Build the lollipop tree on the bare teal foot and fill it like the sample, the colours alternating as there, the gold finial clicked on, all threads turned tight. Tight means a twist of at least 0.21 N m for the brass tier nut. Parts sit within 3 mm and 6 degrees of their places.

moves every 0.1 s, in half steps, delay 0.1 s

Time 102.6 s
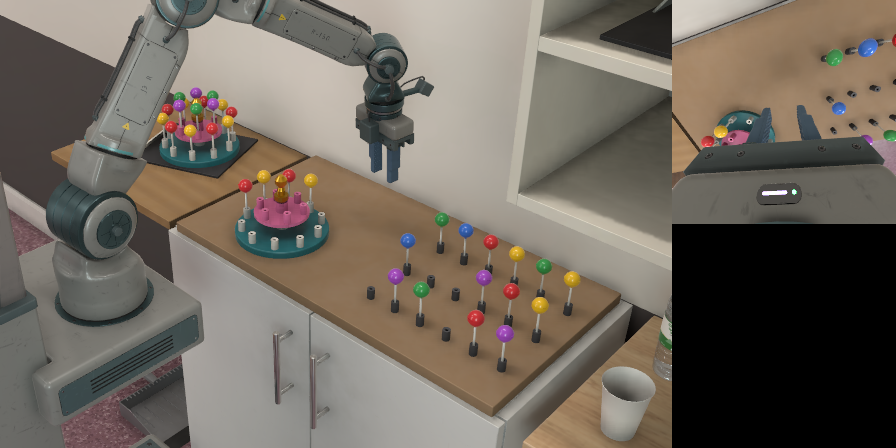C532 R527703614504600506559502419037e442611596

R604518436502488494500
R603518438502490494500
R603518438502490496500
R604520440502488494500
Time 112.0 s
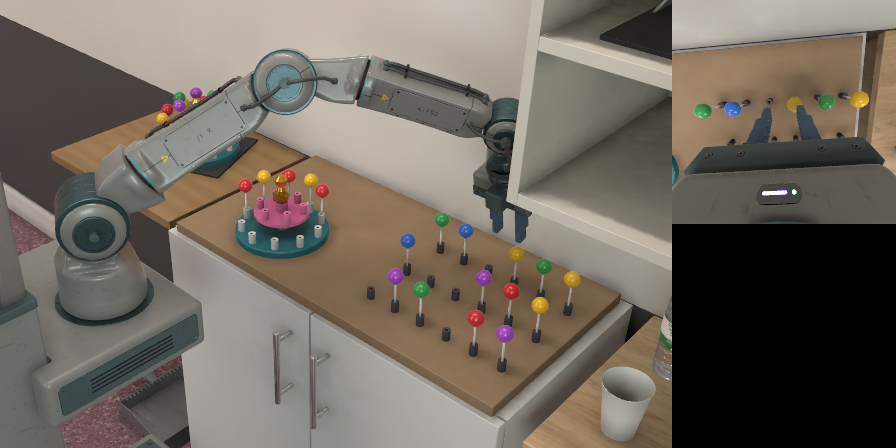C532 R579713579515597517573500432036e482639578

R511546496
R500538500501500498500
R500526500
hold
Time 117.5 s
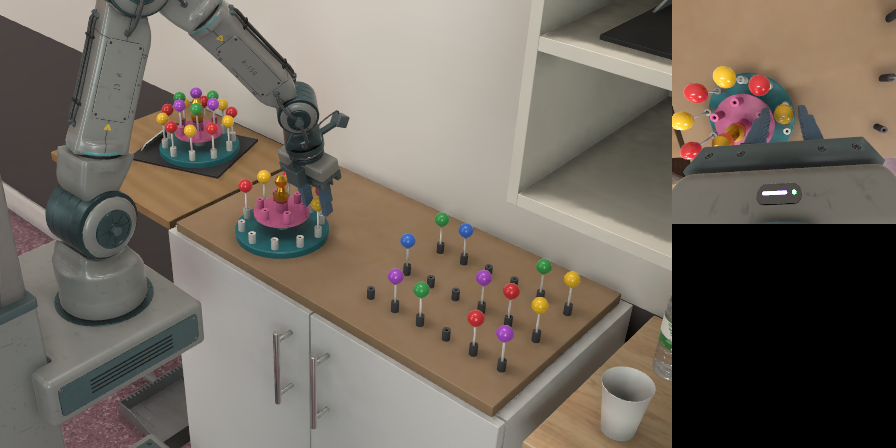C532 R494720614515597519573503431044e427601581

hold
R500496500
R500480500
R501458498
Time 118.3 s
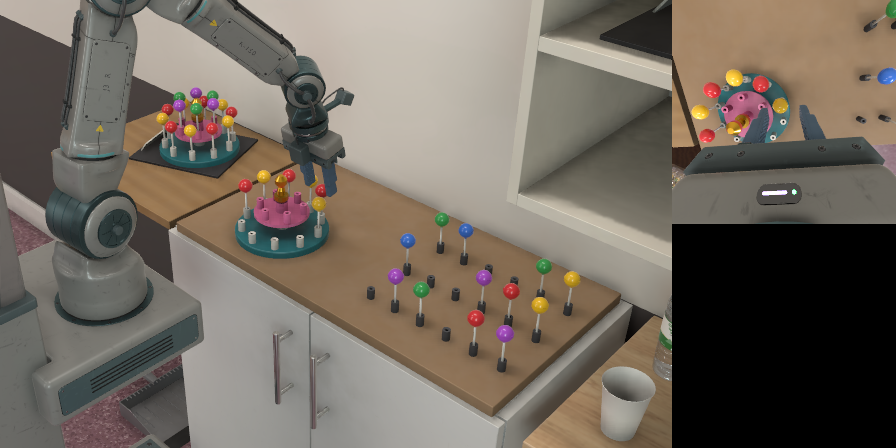C532 R496706611513598518573502431044e421598576

R566482413494500504500
R570502408494500504500e547514522
R571512406494500504500
R572514409494500504500
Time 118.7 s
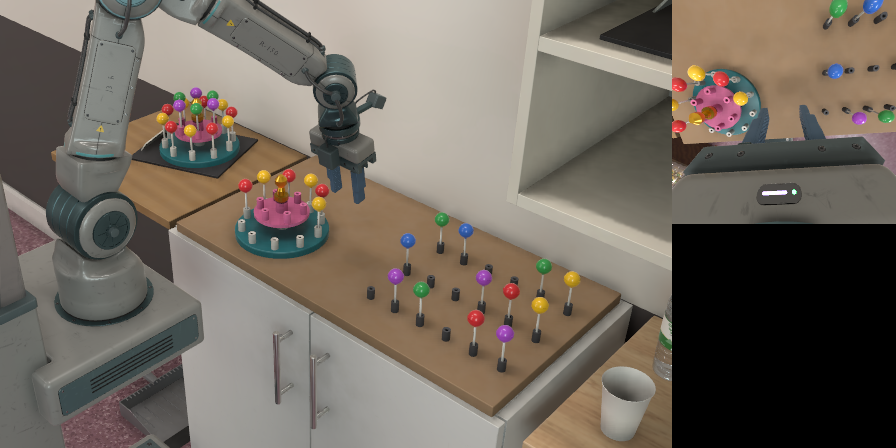C532 R509702594511598514573502431044e426599576

R573514407494500504500
R571514406494500504500
R570514408494500504500
R570512408494500504500
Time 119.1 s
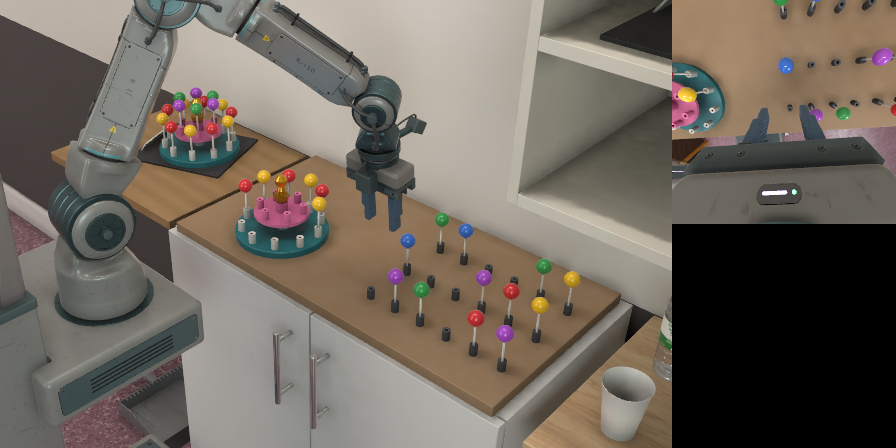C532 R523705576507599510573502431044e440605579

R570512408494500504500
R570514408494500504500
R570514408494500504500
R571514406492500503500
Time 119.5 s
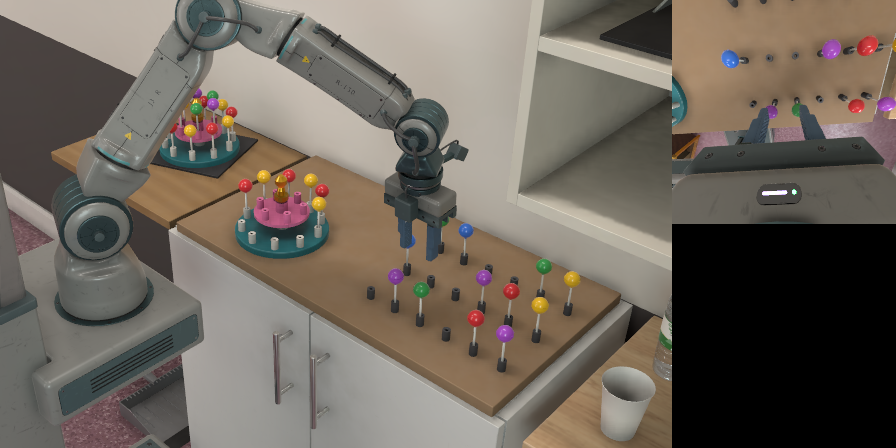C532 R538707557504600506573501431044e456613577

R570516408492500503500
R569518412494500504500
R560526421495500502500e566564468
R549536436495500502500
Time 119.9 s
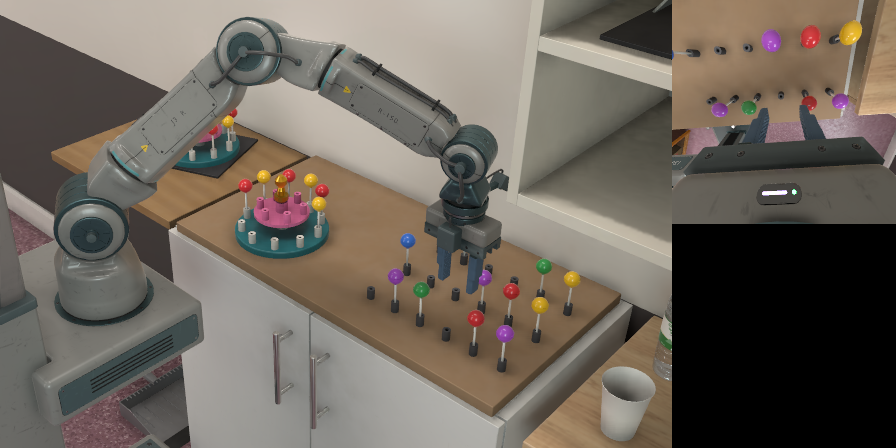C532 R552711539501600502573501432044e471624570

R529546463
R513548486
R502542496
R499530502
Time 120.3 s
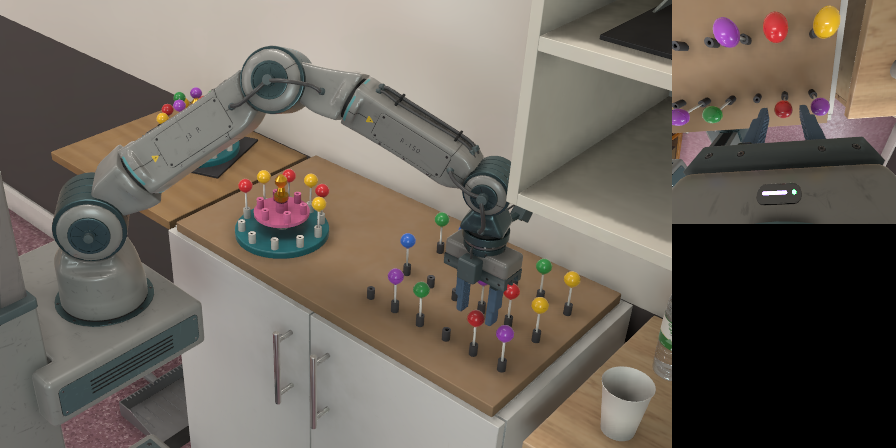C532 R557720532500600500573500431044e480634566

R500518500
hold
hold
hold
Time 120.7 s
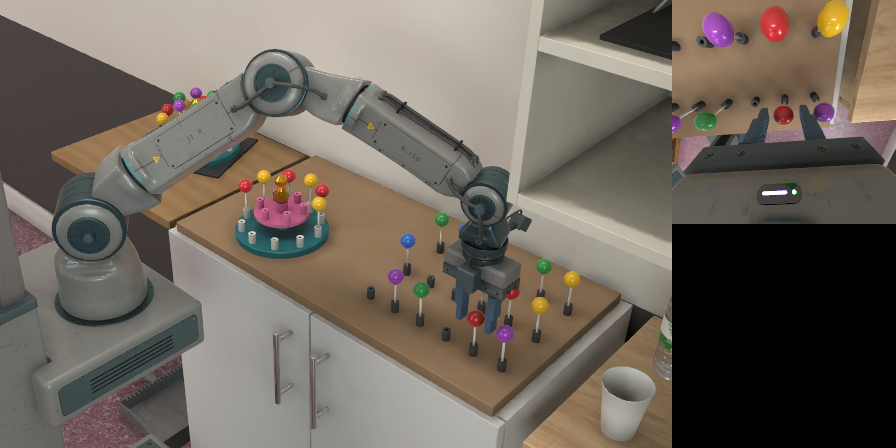C532 R557723532500600500573500432044e481635566

hold
hold
hold
R500500500500500500477
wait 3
R500490500500500500495
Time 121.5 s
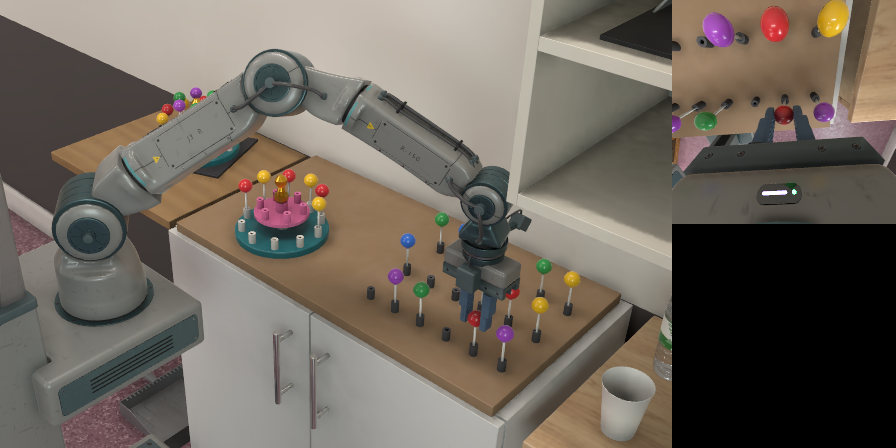C532 R557723532500600500573500431026e481635566

R500474500
R499448502
R497426503
R488410512
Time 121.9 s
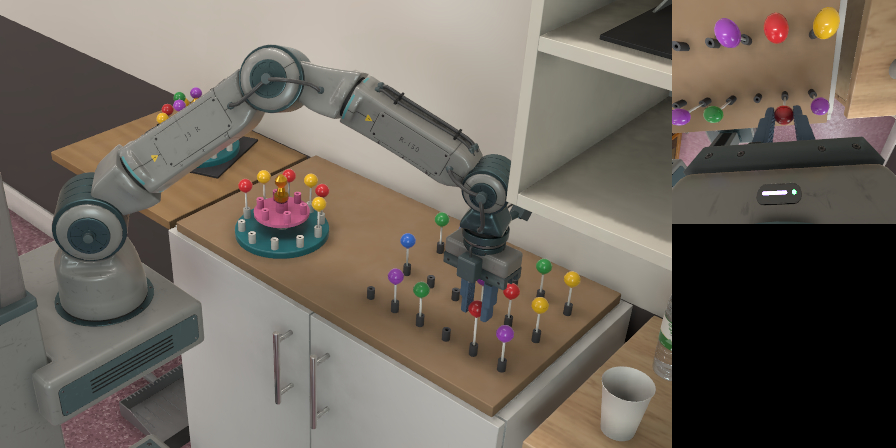C532 R557716532500600500573500432026e480633566

R476406526
R457418545
R438444563501500503500e437442540
R426472575
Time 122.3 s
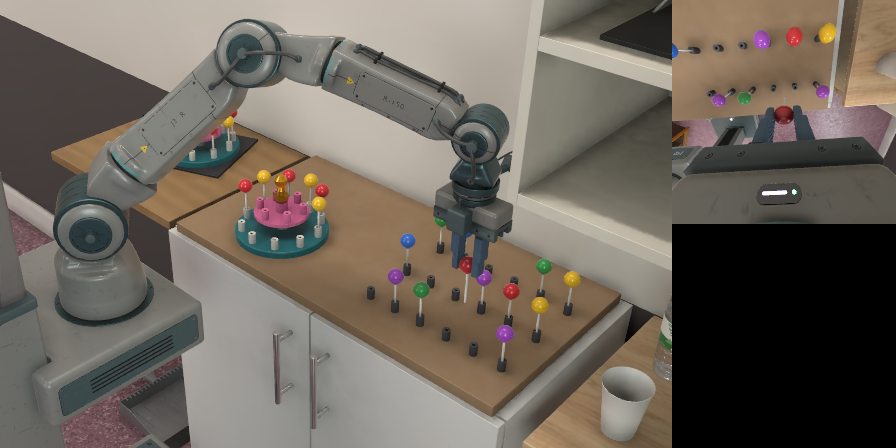C532 R551699539500600500573500431026e472624568

R423492582
R421502581
R421504581502500501500
R420504583
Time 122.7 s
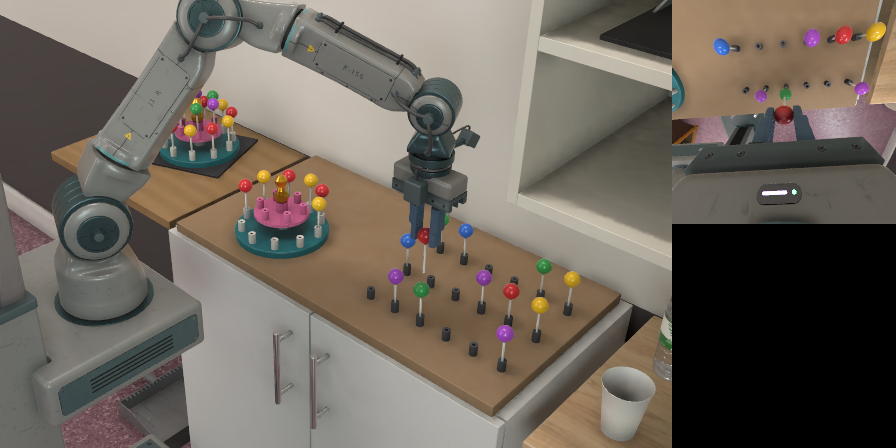C532 R535698555500600500573500432026e457613576

R420504583
R419506583501500503500
R421506581
R421504581
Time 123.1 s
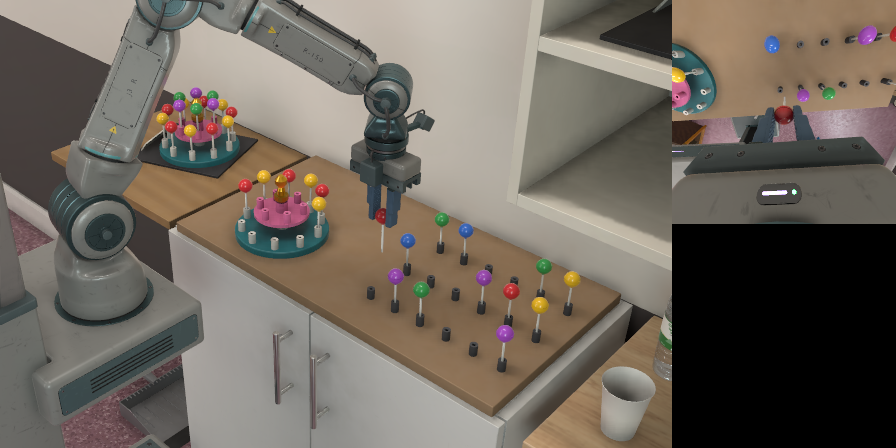C532 R519699571499600501573501432026e441605579

R421504581
R420504583502500501500
R420506583
R421508581
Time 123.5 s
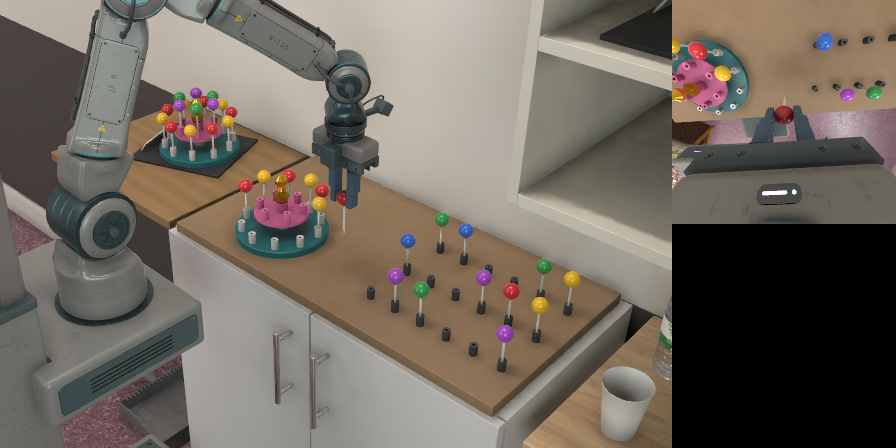C532 R503700588499600502573502431026e428600577

R422512580501500503500
R433520569
R448530554
R468536534
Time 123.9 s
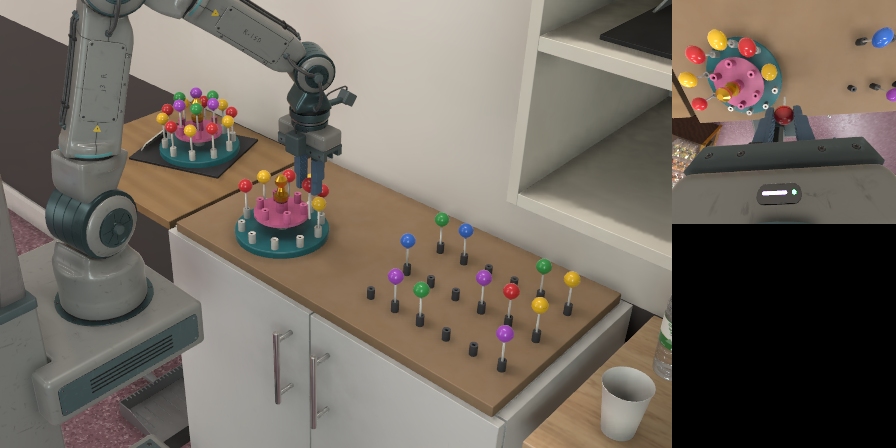C532 R489703603498600502573502431026e420598575

R485534515
R497524503
R500512500
hold
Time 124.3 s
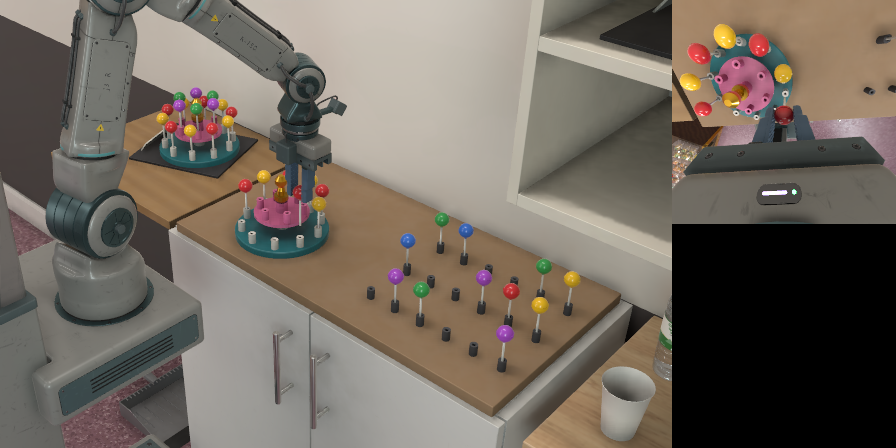C532 R486709606498600502573503431026e421599577

hold
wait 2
R501506498
R499514497
R499520497
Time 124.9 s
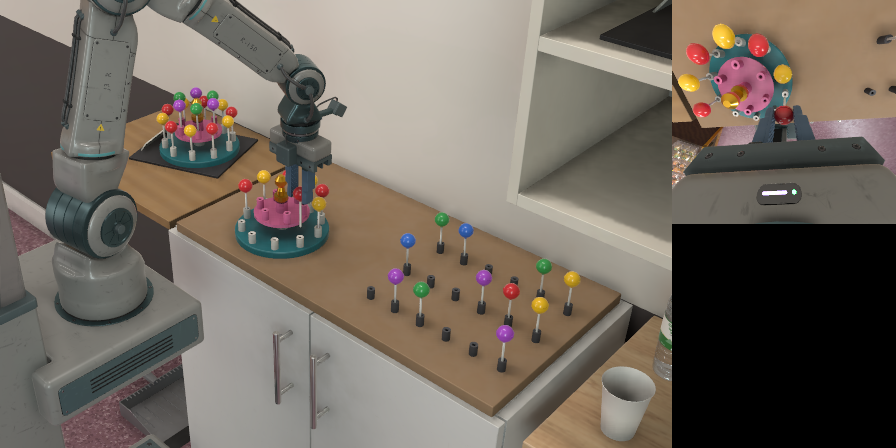C532 R486710606498600502573503431026e421599577

R498524499501500498500
R500524500e505504518
R500524500
R500524500
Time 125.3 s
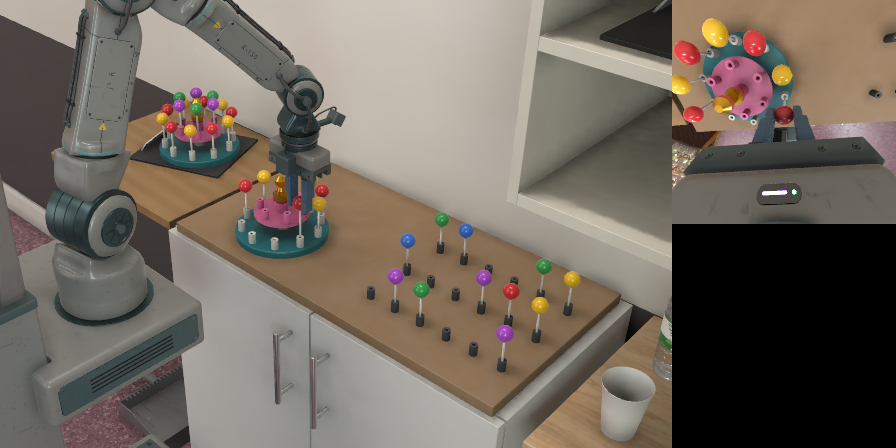C532 R486715605499600502573503432026e423600581

R498528499
R500524500
R500516500
hold
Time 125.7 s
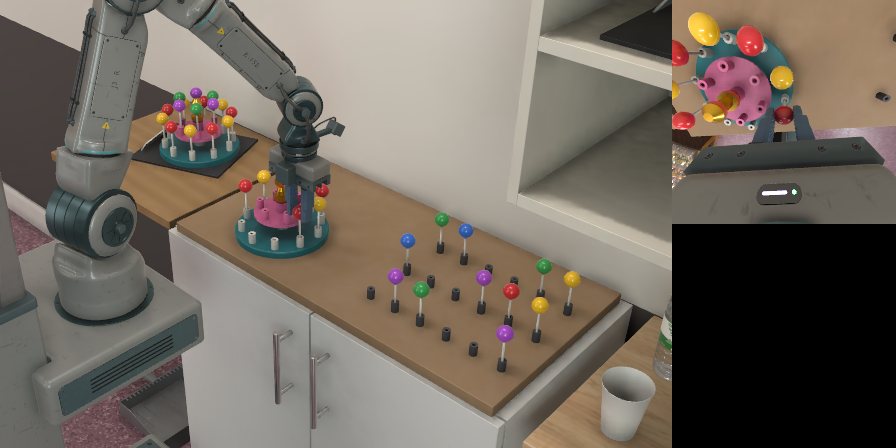C532 R485719605499600502573502431026e425601583

R500502500
hold
hold
R500502500500500500510
hold
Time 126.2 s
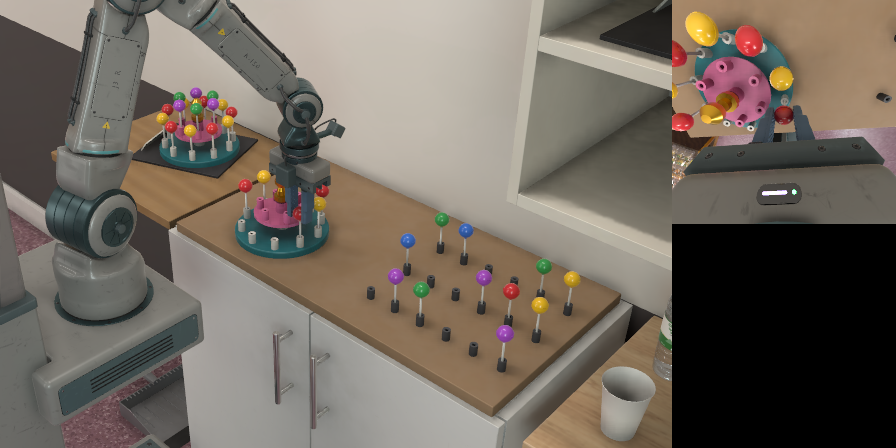C532 R486720605499600502573503431026e425601583

R500500500
hold
R500488500
R500470500
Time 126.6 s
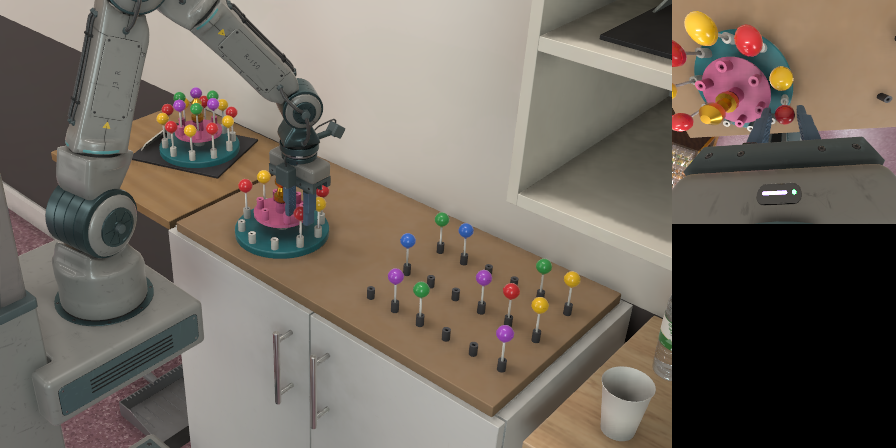C532 R485720605499600502573503431036e425601583

R506444496501504498500
R517420490502508494500
R538418477503514493500
R563436460504516491500
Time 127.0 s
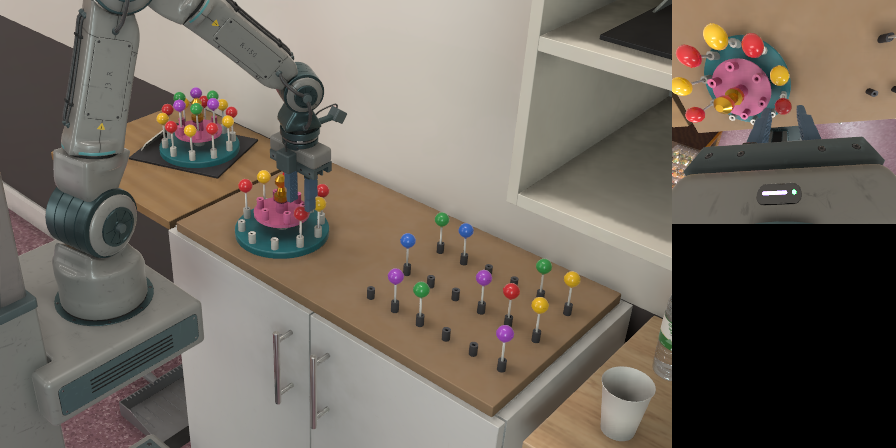C532 R488707604501600504570502429036e419598575

R587464444504518491500
R599488436505518489500
R600502434505518489500
R600508434503518488500
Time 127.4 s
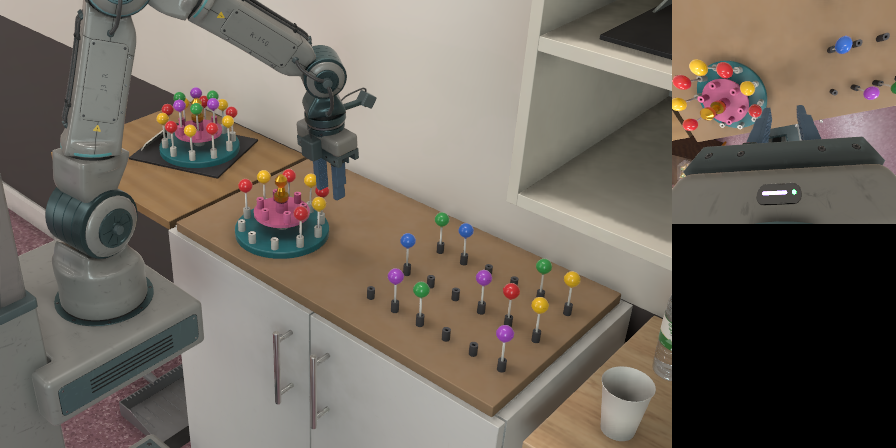C532 R502701595507600506562500422036e423599576

R602508435503518488500
R602510435506518487500
R602510435506518487500
R600508434506518487500
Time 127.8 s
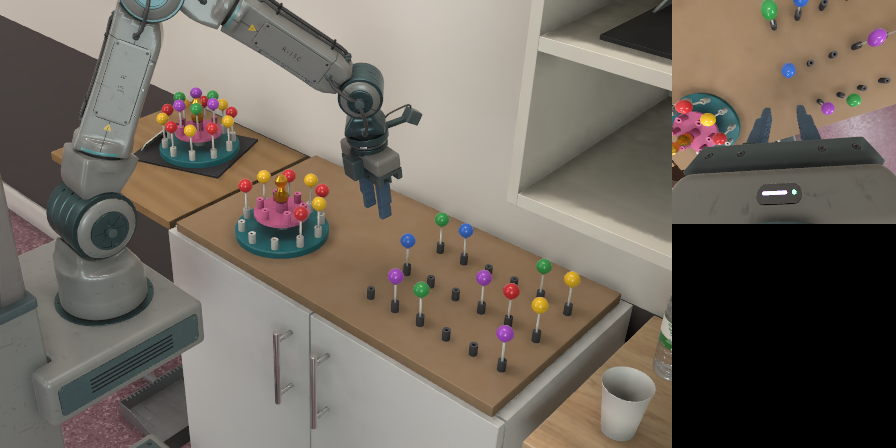C532 R523702582516598507552498414036e436603580

R599508436505518489500e570534504
R600508434505520489500e572538500
R600508434504520486500e572542494
R600508434504518486500
